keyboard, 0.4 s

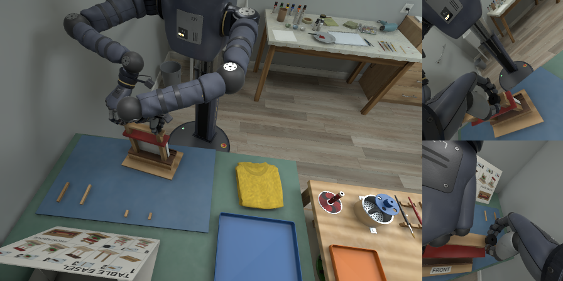R -299 626 565, 0 100 0, -62 0 -78, 22, tips 14 27 124, 24 63 125, 6 66 125, -10 43 56, -22 42 51. L -167 626 526, 0 100 0, -20 0 -98, 23, tips 15 -28 124, 24 -65 125, 7 -67 125, -10 -43 56, -22 -42 51. Base. Camera 922, 5 80 60, 100 -6 0

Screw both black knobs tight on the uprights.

R> q22 z18 thumb 0 -10 0 index 0 11 0 middle 0 11 0 ring 0 -2 3 little 0 -2 2 L> f1 w1 q22 z18 thumb 0 11 0 index 0 -11 0 middle 0 -10 0 ring 0 3 3 little 0 0 2
